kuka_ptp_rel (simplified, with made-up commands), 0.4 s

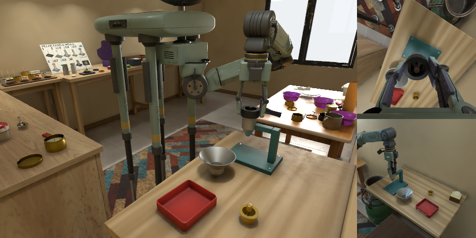R joints -39 107 60 118 60 107 156, 552 -147 172, 0 0 -100, 89 45 0, 55. Torso joints 518. Camera 814 -797 417, -60 70 -38, 76 65 -2

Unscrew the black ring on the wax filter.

PTP_REL {A1 -2.29, A2 3.77, A3 2.05, A4 0.11, A5 -1.93, A6 -3.90, A7 -15.17}
GRIP(44.5)
